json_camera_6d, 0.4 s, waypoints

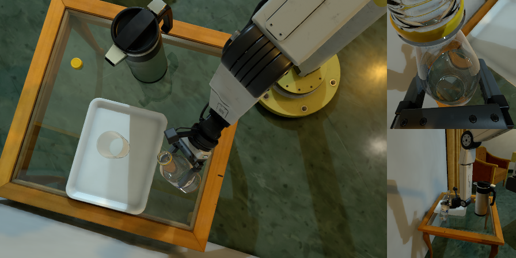R -44 97 912, -60 72 34, -58 -69 43, 62. Camera 1543, 0 -11 -99
{"arm": {"position": [-0.044, 0.097, 0.912], "rotation": [-0.547, -0.059, -0.835, -0.581, -0.692, 0.430], "gripper": 0.062}}

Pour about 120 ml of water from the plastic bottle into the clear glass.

{"arm": {"position": [-0.096, 0.107, 0.918], "rotation": [-0.696, -0.274, -0.663, -0.377, -0.647, 0.662], "gripper": 0.052}}
